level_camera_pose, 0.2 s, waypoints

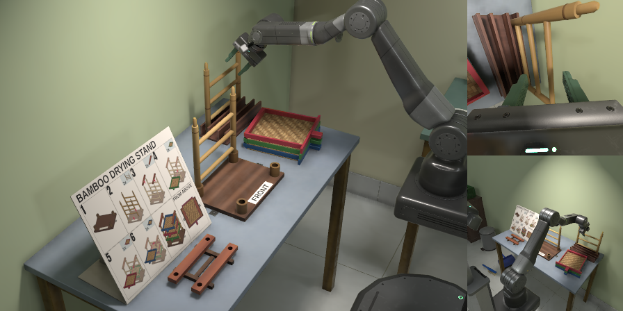R -1 984 1972, -54 79 31, -68 -62 40, 55. Base. Camera 1253, 0 57 82, 100 1 0
R500746743446579531432438540055 B500500500

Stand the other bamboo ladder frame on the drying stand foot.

R498749750446578531432438540055
